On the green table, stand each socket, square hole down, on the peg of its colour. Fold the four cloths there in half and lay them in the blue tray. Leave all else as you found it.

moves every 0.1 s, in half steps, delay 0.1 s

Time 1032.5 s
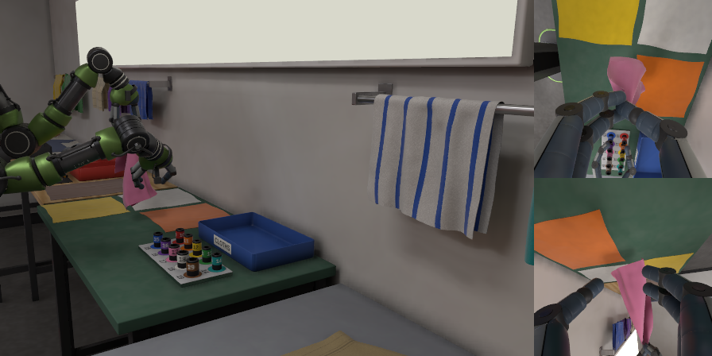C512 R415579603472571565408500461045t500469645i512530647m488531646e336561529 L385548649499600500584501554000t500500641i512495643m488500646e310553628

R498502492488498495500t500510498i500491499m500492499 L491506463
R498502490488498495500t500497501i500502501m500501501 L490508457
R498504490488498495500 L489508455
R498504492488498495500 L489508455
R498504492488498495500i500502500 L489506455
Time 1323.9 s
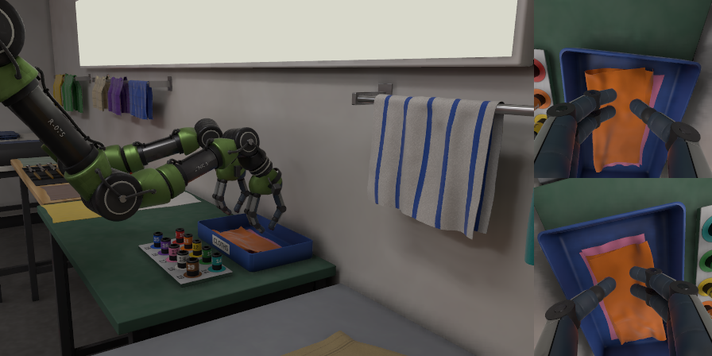C512 R498599564500600500411500455016t500483646i512516647m488516646e418562501 L473599603500600500584500555016t500517646i512484646m488484647e375557573

R490516492498502500500 L502512473
R488516493 L501514471
R488518493 L503514470
R488518493 L503514470
R490518494 L504512472
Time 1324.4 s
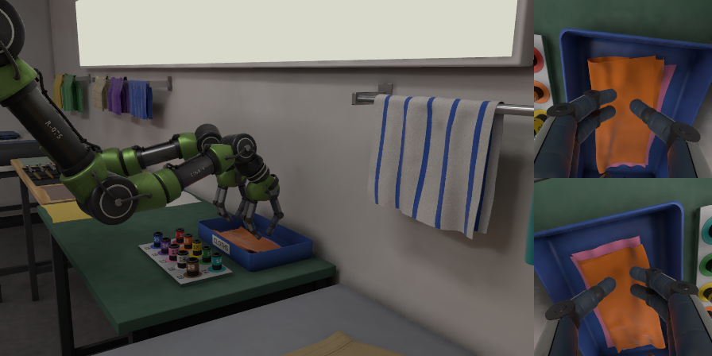C512 R496603562500600500410500456016t500483646i512516647m488516646e416564499 L474602597500600500584500555016t500517646i512484646m488484647e375558571

R492518494 L504514472
R493520496 L504514472
R493520496 L502518473
R493520498 L501520479
R495520497 L499526486
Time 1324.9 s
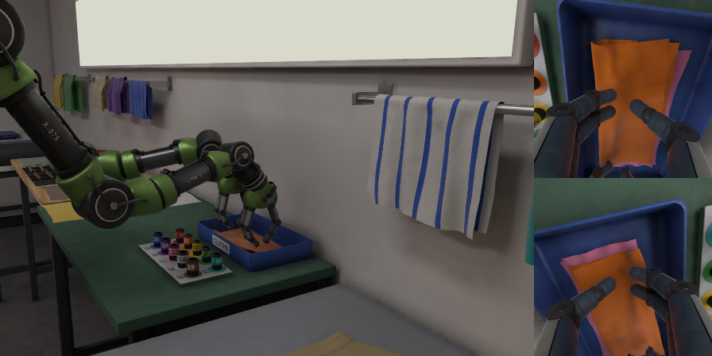C512 R495608561500600500410500456016t500483646i512516647m488516646e414565498 L475606591500600500584500555016t500517646i512484646m488484647e375558568

R496522499 L498528492498500500500
R496520499 L497526497
R496516499 L496524499
R498510499 L498516499
R498506499 L496512499
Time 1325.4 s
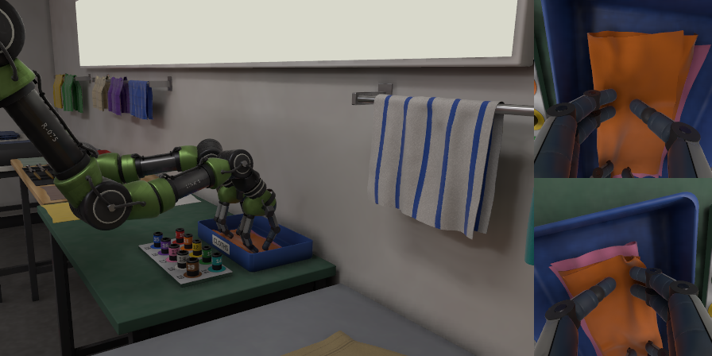C512 R494613561500600500410500456016t500483646i512516647m488516646e413566497 L475612589500600499584501555016t500517646i512484646m488484647e375558567

hold
hold
R498500500i500500499
hold
hold
